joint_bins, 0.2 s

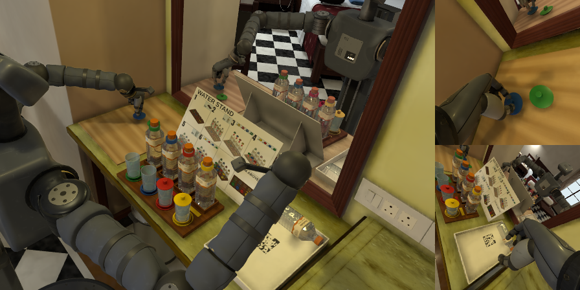R joints 97 86 -63 87 109 -92 -28, 442 -501 312, 0 0 -100, 82 57 0, 24, tips 15 20 124, 15 74 126, 6 44 74, -10 40 66, -22 39 60. L joints 82 51 -90 89 48 -75 81, 639 341 54, 0 1 -100, -82 -57 0, 3, tips 15 -33 124, 16 -58 126, 7 -44 69, -10 -41 61, -21 -40 56. Torso joints 641. Base. Camera -125 -820 966, 59 53 -62, 71 -70 7

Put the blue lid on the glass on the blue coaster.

126 129 127 130 129 131 127 63 128 128 128 128 128 128 128 128 128 128 128 128 128 128 128 132 141 130 163 130 126 120 0 128 128 128 128 129 128 128 128 127 128 128 127 127 128 127 132 128 128 128
